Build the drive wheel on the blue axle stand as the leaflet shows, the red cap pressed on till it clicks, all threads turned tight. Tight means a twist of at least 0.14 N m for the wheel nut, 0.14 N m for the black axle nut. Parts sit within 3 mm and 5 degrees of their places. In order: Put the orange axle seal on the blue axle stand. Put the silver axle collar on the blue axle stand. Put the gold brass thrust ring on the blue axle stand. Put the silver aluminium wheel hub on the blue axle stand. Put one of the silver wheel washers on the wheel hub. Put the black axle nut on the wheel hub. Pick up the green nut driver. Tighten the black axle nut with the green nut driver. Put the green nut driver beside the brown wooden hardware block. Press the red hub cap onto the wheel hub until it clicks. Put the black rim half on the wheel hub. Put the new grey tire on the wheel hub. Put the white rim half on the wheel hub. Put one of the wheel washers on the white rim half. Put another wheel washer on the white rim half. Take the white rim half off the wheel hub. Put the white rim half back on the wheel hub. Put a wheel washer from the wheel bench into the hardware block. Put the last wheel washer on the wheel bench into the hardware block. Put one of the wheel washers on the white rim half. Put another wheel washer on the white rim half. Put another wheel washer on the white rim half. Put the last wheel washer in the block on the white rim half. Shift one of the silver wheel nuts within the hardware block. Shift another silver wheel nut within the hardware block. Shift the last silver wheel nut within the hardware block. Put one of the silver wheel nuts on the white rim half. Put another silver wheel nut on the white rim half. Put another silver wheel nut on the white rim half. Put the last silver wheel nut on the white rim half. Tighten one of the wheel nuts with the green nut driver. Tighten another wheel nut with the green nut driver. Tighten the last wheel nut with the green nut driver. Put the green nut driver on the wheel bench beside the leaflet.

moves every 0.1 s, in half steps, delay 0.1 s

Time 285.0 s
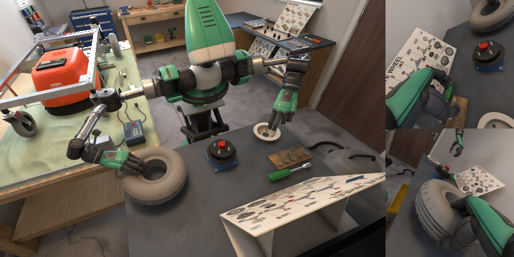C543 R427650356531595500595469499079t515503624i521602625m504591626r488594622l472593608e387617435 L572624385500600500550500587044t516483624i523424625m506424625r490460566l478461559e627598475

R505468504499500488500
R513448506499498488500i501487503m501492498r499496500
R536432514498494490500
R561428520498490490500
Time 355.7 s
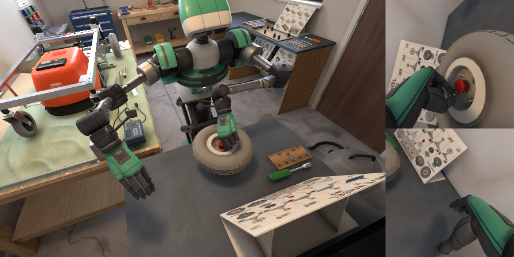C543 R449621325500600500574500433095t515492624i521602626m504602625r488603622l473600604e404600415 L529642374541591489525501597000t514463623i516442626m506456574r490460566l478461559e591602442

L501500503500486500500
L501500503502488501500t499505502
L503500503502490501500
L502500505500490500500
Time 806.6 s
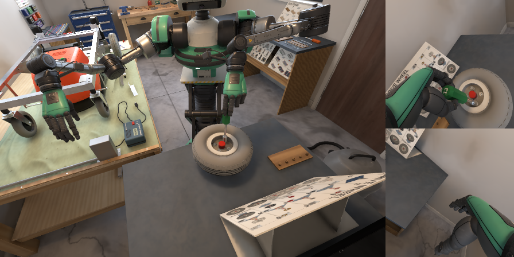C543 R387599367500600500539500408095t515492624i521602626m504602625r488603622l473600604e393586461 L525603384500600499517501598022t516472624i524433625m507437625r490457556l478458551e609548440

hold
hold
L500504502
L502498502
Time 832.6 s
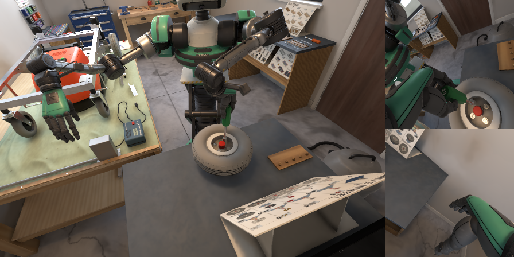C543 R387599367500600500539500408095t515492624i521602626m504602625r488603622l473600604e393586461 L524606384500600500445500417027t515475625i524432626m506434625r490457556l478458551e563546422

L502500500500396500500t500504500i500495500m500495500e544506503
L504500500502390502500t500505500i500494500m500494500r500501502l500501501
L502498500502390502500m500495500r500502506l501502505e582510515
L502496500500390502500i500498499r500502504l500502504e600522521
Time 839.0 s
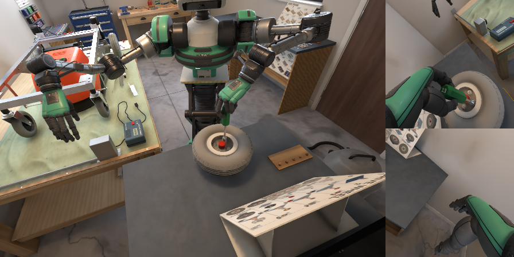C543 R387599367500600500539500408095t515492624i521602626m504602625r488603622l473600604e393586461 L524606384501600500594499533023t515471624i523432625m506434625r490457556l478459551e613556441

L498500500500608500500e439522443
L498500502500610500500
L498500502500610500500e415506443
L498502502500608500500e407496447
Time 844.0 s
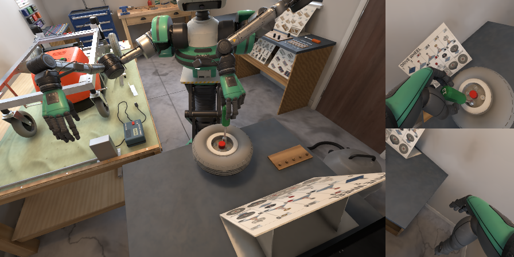C543 R387599367500600500539500408095t515492624i521602626m504602625r488603622l473600604e392586461 L524606384499600500464500593039t515480624i524426625m506426625r490460566l479461560e588525440

L498502504502382500500e406510463
L498502504502382500500
L498502502504382502500
L498500502504400502500e448530475
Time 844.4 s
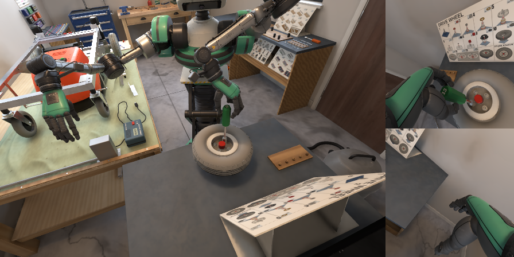C543 R387599367500600500539500408095t515492624i521602626m504602625r488603622l473600604e392586461 L524606384500600499407500537039t515480624i524426625m506426625r490460566l479461560e569527432

L500500502502444500500
hold
hold
hold
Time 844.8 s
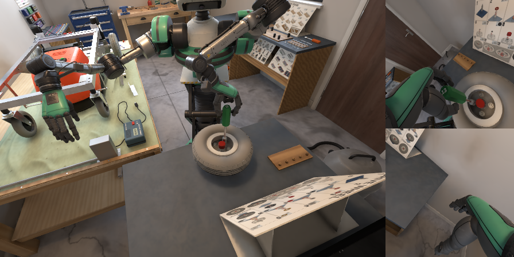C543 R387599366500600500539500408095t515492624i521602626m504602625r488603622l473600604e392586461 L524606384500600500400500491039t515480624i524426625m506426625r490460566l479461560e562531429

hold
hold
L500502498
L502502498
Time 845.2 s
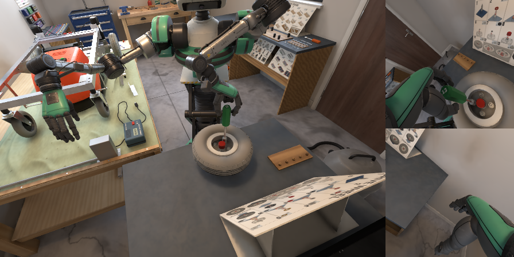C543 R387599367500600500539500408095t515492624i521602626m504602625r488603622l473600604e392586461 L524606384500600500400500492039t515480624i524426625m506426625r490460566l479461560e562531429

hold
hold
hold
Lt500496500i500504500m500504500
Lt500495500i500505500m500505500
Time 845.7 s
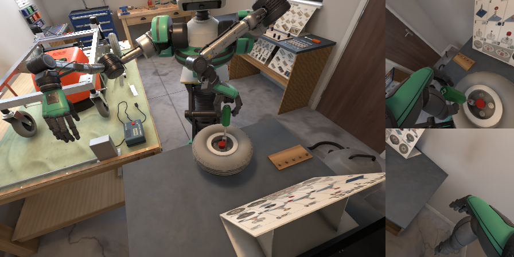C543 R387599367500600500539500408095t515492624i521602626m504602625r488603622l473600604e392586461 L524606384500600500400500492038t515480624i524426625m506427625r490460566l479461560e562531429

Li500505500m500505500
Lt500496500i500505500m500505500
Lt500496500i500505500m500505500
Lt500501500i500505500m500505500
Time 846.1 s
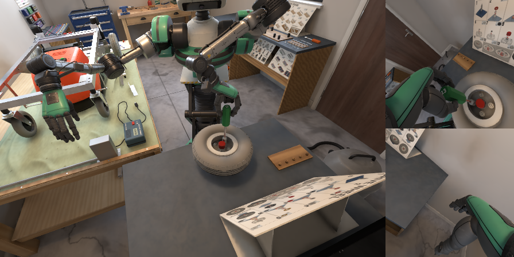C543 R387599367500600500539500408095t515492624i521602626m504602625r488603622l473600604e392586461 L524606384500600500400500492027t515475624i524432625m506433625r490460566l479461560e562531429

Lt501496499i500501499m500501499
Lt501490498i499502499m500502499r500499498l500500498
Lt502483496i499504499m500504498r500500497l501500497
Li499506499m500506498r500500497
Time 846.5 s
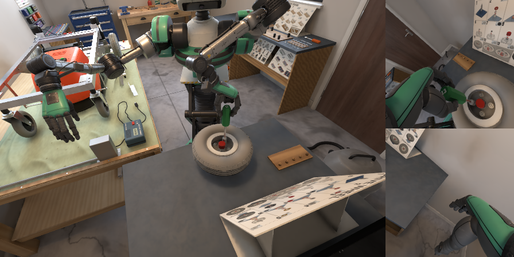C543 R387599367500600500539500408095t515492624i521602626m504602625r488603622l473600604e392586461 L524606384500600500400500492025t515474624i524433625m506434625r490460565l478461559e562531429

L500498500500502500500t501486496i499508498m500508497r500500497l501499497
L500498500500506500500r500500497
L500498500500526500500r500500497l500500498
L500498500500566500500r500500497l500500498
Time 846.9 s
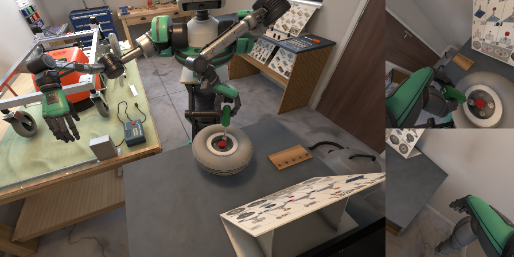C543 R387599367500600500539500408095t515492624i521602626m504602625r488603622l473600604e392586461 L524606383500600500400500496024t515473624i524433625m506434625r490460561l479460555e562531429

L500498502500600500500e554468527
L502498502498614500500r500499497l500499498
L502498502498614500500e584478537
L500496500500614500500
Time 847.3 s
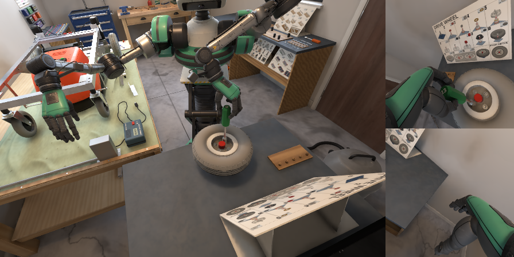C543 R387599367501600500539500408095t515492624i521602626m504602625r488603622l473600604e392586461 L524606383500600500421500561024t516473624i524434625m506434625r490459558l479460553e572526433

L500496500500614500500t500486497r499499499l500499499e600508539
L500496500500614500500e612534537
L502496502498612500500
L504498500498608500500r500498499
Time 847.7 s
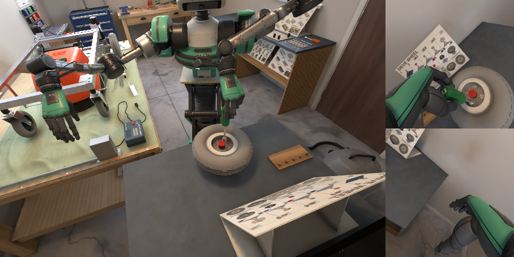C543 R387599366501600500539500408095t515492624i521602626m504602625r488603622l473600604e392586461 L524606384500600501490499600024t515473624i524434625m506434625r490458557l478458552e593528440

L504498498500604502500
L502498498500598502500
L502496496498592502500
L502496498500588502500e530574494
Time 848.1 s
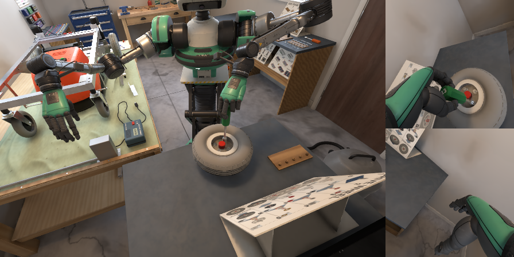C543 R387599367500600500539500408095t515492624i521602626m504602625r488603622l473600604e392586461 L524606384501600500560499580024t515473624i524434625m506434625r490457556l478458551e609539445

L500498498500588500500e518592478
L502500498500592500500e502590468
L502500498502600500500
L500500500502606500500
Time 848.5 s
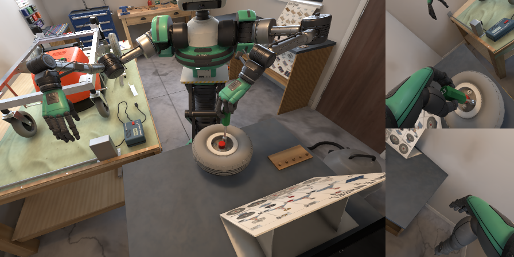C543 R387599367500600500539500408095t515492624i521602626m504602625r488603622l473600604e392586461 L524606384501600500596499528024t515473624i524434625m506434625r490457556l478458551e613556441

L498502502500612502500
L498502502500614502500e425518439
L498502502500616500500
L498500500498616498500e399492443
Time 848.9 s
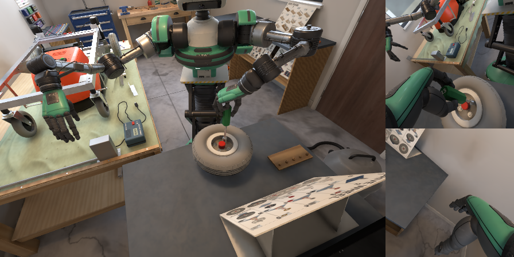C543 R387599367500600500539500408095t515492624i521602626m504602625r488603622l473600604e392586461 L524606384500600500587500451024t515473624i524434625m506434625r490457556l478458551e601562431

L498500500498616498500
L500500502498616498500e400484463
L500502504500610496500e406478473
L498498502498606496500e416444487
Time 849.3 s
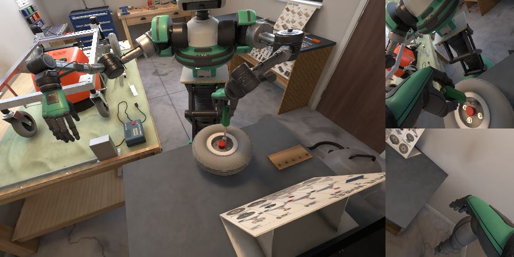C543 R387599366500600500539500408095t515492624i521602626m504602625r488603622l473600604e392586461 L524606384499600500523500403024t515473624i524434625m506434625r490457556l478458551e581561422

L498498500498606496500e418418503
L502498500498610496500e430420511
L504498500498584496500e458450511
L502498500500542498500
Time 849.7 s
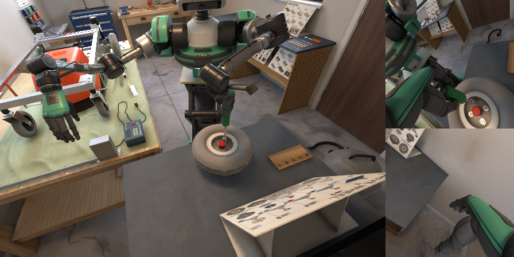C543 R387599367500600500539500408095t515492624i521602626m504602625r488603622l473600604e392586461 L524606384500600500451500413024t515473624i524434625m506434625r490457556l478458551e565548422

hold
L502498498500502500500
hold
Lt499487496m500507498
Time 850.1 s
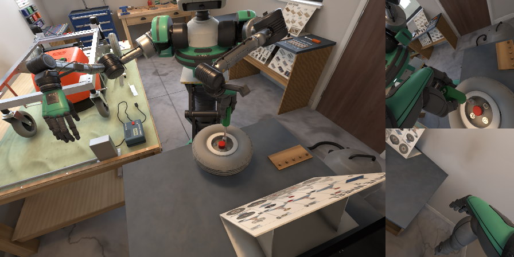C543 R388599366500600500539500408095t515492624i521602626m504602625r488603622l473600604e392586461 L524606383500600500442500419024t515473624i524434625m506434625r490457556l478458551e563546422

Lt500494498i500503499m500503499
L500500502500498500500t501500500i500499500m500500499
Lt501501500m500499500
L502498500500496500500t500501500i500498500m500498500
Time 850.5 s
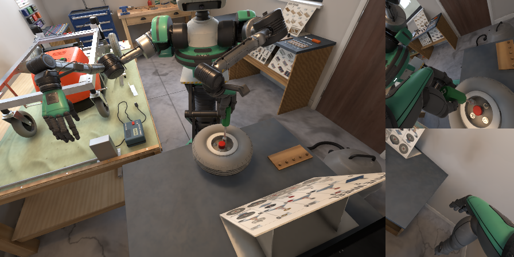C543 R387599367500600500539500408095t515492624i521602626m504602625r488603622l473600604e392586461 L524606384500600500443500418026t515474624i524433625m506433625r490457556l478458551e563546422

L502498500500470500500t500502500i500498500m500498500
L500500500500428500500t500503500i500497500m500497500e520508500
L500500500500400500500t500505500i500495500m500495500r500500503l500501503
L502498500500390500500m500495500r500502506
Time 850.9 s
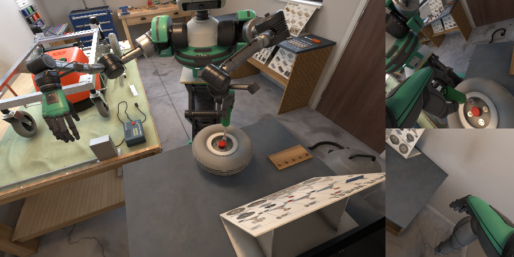C543 R387599367500600500539500408095t515492624i521602626m504602625r488603622l473600604e392586461 L524606384500600500472500404032t515477624i524430625m506430625r490457556l478458551e564547422

L502500500500388502500r500501503l501503504
L504498500502388502500r500502505l501502503e596512523
L502496500502388502500r500501504l501501503e606522531
L502498500500390502500r500501504
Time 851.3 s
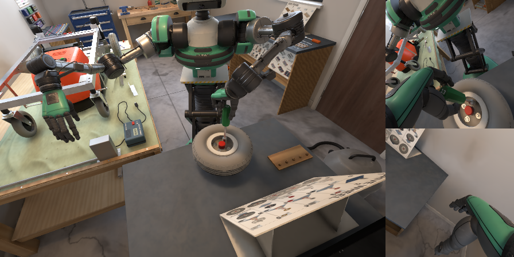C543 R387599367501600500539500408095t515492624i521602626m504602625r488603622l473600604e392586461 L524606383501600500549499413039t515480624i524426625m506426625r490459562l479461556e579549424

L502496500500390502500l500500502
L500496502500388502500r500500502e591484561
L500498502498388502500l500500502
L500496502498388502500e561460565
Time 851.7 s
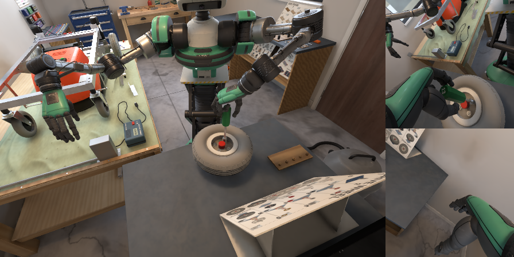C543 R387599366500600500539500408095t515492624i521602626m504602625r488603622l473600604e392586461 L524606383501600501596499474039t515480624i524426625m506426625r490459566l478461559e599550432

L500498502498394502500
L498498502498404502500e513434550
L498498502498412502500
L498498502500422502500e462406534
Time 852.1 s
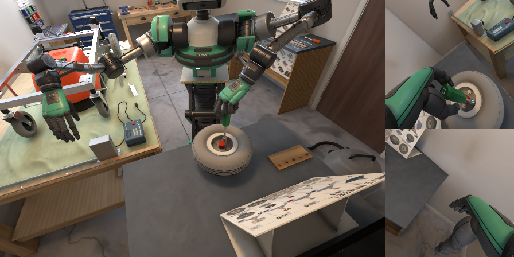C543 R387599367500600500539500408095t515492624i521602626m504602625r488603622l473600604e392586461 L524606384500600500589499545039t515480624i524426625m506426625r490459566l479461560e608540444

L498498502500430502500
L500500502500432500500e442426519
L500500502502428500500e456458507
L500500500502424500500e470484492
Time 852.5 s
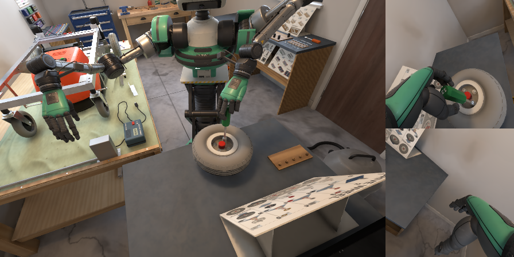C543 R387599367500600500539500408095t515492624i521602626m504602625r488603622l473600604e392586461 L524606384500600500556500583039t515480624i524426625m506426625r490459566l479461560e599522450

L500498498500420500500e478504476
L498500498500408500500e477524456
L498500500500396502500e467538438
L498500500500388502500e445530437
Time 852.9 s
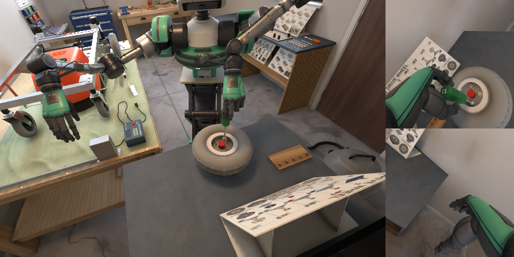C543 R388599367500600500539500408095t515492624i521602626m504602625r488603622l473600604e392586461 L524606384500600501498499600039t515480624i524426625m506426625r490459566l479461560e594522446

L498500500500388500500
L498502502502388500500
L496502502502388500500e406504463
L498502502502388500500
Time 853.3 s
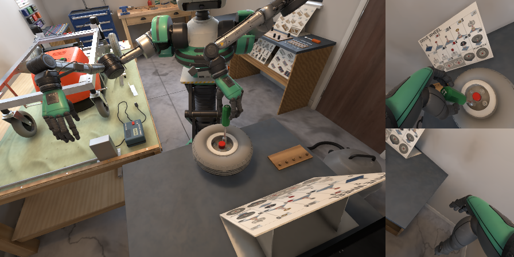C543 R387599367500600500539500408095t515492624i521602626m504602625r488603622l473600604e392586461 L524606383499600499427500568039t515480624i524426625m506426625r490459566l479461560e580526436

L498502502502388500500
L500502502502390502500e438532471
L500500502502398502500
L500500500502434500500
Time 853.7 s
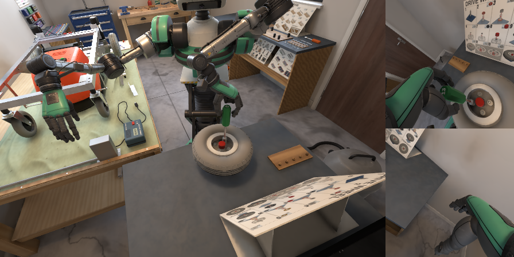C543 R387599367500600500539500408095t515492624i521602626m504602625r488603622l473600604e392586461 L524606383500600499400500496039t515480624i524426625m506426625r490459566l479461560e564530430

L500500500502474500500
hold
hold
hold
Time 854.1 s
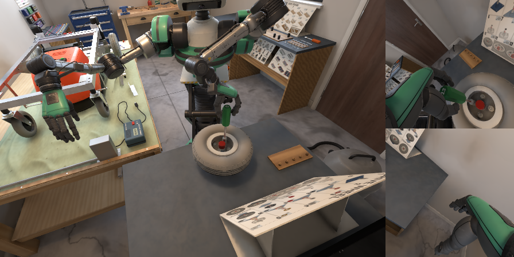C543 R387599367500600500539500408095t515492624i521602626m504602625r488603622l473600604e392586461 L524606384500600500403500476039t515480624i524426625m506426625r490459566l479461560e560533428

Lt500497500i499503500m500503500
Lt500495500i499505500m500505500
Lt500495500m500505500
Lt500496500i500505500m500505500
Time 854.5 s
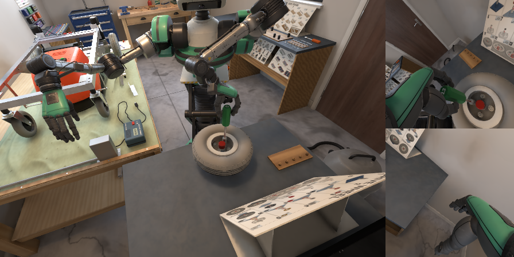C543 R387599367500600500539500408095t515492624i521602626m504602625r488603622l473600604e392586461 L524606383500600500403500476032t515477624i523430625m506430625r490459566l479461560e561533428

Lt500496500i500505500m500505500
Lt500496500i500505500m500505500
Lt500499500i500501500m500501500
Lt500494498i500502499m500502499r500500499l500500499
Lt501488497i499504499m500504498r500500497l501500497
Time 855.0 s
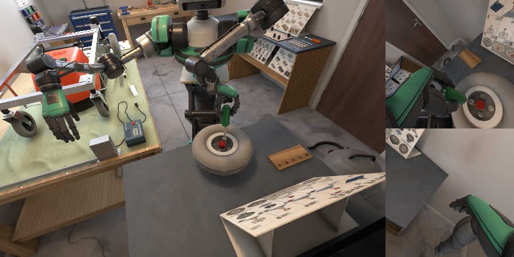C543 R387599367500600500539500408095t515492624i521602626m504602625r488603622l473600604e392586461 L524606384500600500403500476027t515475625i524433626m506434626r490459566l479461560e561533428

Lt501485496i499507498m500506497
Lr500500497l501499497
L500498502500506500500i499508498m500507498r500500497l501499497
L500498502500518500500t501486497
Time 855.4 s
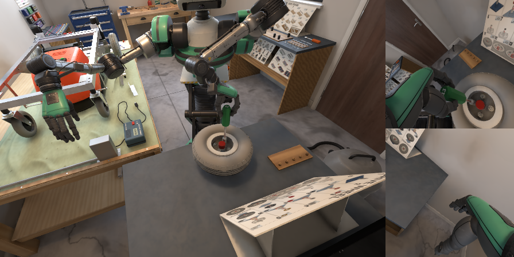C543 R387599367500600500539500408095t515492624i521602626m504602625r488603622l473600604e392586461 L524606384500600500403500476024t515473624i524434625m507434625r490459563l479461556e561533428

L500498500498552500500r500500497l500500498
L502498500498586500500e534466524
L502498502498606500500r500499497l500500498
L502498502500610500500
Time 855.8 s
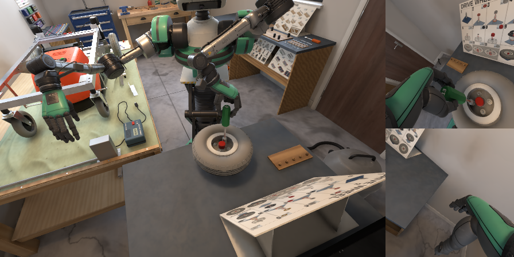C543 R387599366501600500539500408095t515492624i521602626m504602625r488603622l473600604e392586461 L524606383500600500402500520024t515473624i524434625m507434625r490459559l479460554e565530430

L500498500500610500500e576482531
L500498500498608498500r500499498l500499499
L500498500498608498500e592500537
L502496500500610500500
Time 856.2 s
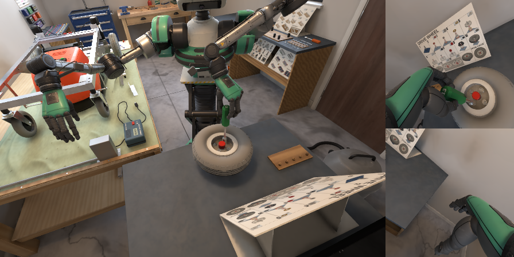C543 R387599366501600500539500408095t515492624i521602626m504602625r488603622l473600604e392586461 L524606384500600500445500584024t515473624i524434625m507434625r490458557l479460552e580526436

L502496500500610500500e612548535
L504496500498608500500r499499499l500499499
L504498500498602500500
L502498498500598502500
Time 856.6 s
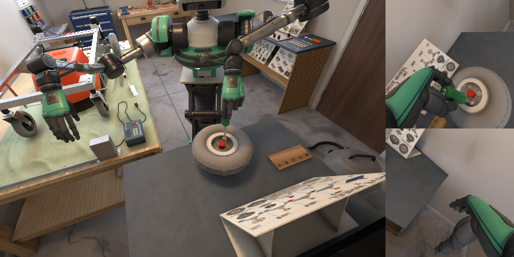C543 R387599367500600500539500408095t515492624i521602626m504602625r488603622l473600604e392586461 L524606384501600500521500598024t515473624i524434625m507434625r490457556l478459551e601533442

L502498498500594502500
L502498496500590502500e534562502
L500498496500588502500e524578488
L502498498500590500500e508586474
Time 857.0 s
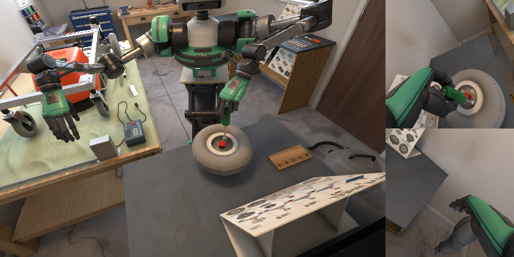C543 R387599367500600500539500408095t515492624i521602626m504602625r488603622l473600604e392586461 L524606384501600500577499564024t515473624i524434625m507434625r490457556l478458551e612545445

L504500498500594500500
L502500500500600500500
L498500500500606500500
L498500502500610500500
